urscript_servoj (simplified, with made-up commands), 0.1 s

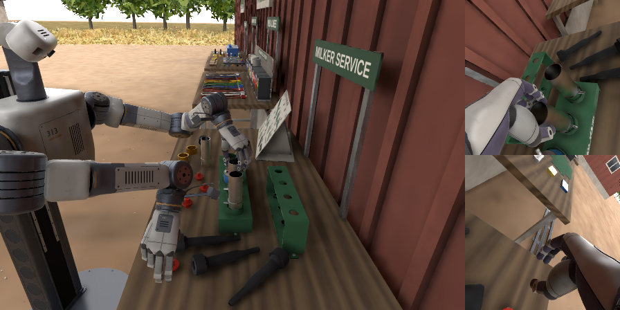R joints 105 28 -117 96 -96 103 -40, 540 -217 100, -11 -2 -99, 19 -98 0, 36, tips 15 21 125, 24 72 126, 6 72 125, -10 40 66, -22 39 59. L joints 62 39 -41 99 60 -85 13, 612 180 180, 1 1 -100, -87 50 -1, 41, tips 15 -19 124, 21 -74 126, 4 -74 126, -12 -66 122, -28 -68 109. Torso joints 589. Base. Camera 797 -680 641, -20 88 -43, 97 22 1
right: servoj([1.8399, 0.4957, -2.0415, 1.6755, -1.6760, 1.7896, -0.6901])
right: rq_move(159)
right: set_thumb([0.015, 0.021, 0.125])
right: set_index([0.024, 0.072, 0.126])
right: set_middle([0.006, 0.072, 0.125])
right: set_ring([-0.010, 0.040, 0.066])
right: set_little([-0.022, 0.039, 0.059])
left: servoj([1.0810, 0.6772, -0.7212, 1.7281, 1.0547, -1.4831, 0.2227])
left: rq_move(147)
left: set_thumb([0.015, -0.019, 0.124])
left: set_index([0.021, -0.074, 0.126])
left: set_middle([0.004, -0.074, 0.126])
left: set_ring([-0.012, -0.066, 0.122])
left: set_little([-0.028, -0.068, 0.109])
set_torso([0.589])
set_base([0.000, 0.000, 0.0000])

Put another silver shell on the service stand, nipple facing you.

right: set_thumb([0.015, 0.021, 0.124])
right: set_little([-0.021, 0.039, 0.059])
left: servoj([1.0817, 0.6769, -0.7214, 1.7277, 1.0551, -1.4841, 0.2227])
left: rq_move(108)
left: set_thumb([0.015, -0.011, 0.124])
left: set_index([0.021, -0.082, 0.126])
left: set_middle([0.004, -0.083, 0.126])
left: set_ring([-0.012, -0.080, 0.122])
left: set_little([-0.028, -0.083, 0.109])
